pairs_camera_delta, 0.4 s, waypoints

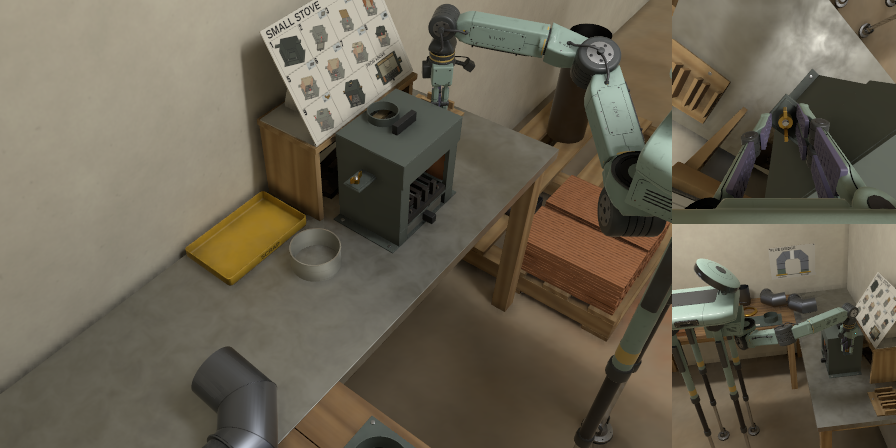R 272 -312 1762, 4 71 70, -1 70 -71, 32. Base. Camera 1266, -4 -71 -71

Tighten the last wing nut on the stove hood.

position x=-1 y=-17 z=-18 rotation rx=-1.1 ry=-21.4 rz=-21.3 grip=+9 | base forward=+0 left=+0 turn_left=+0.0
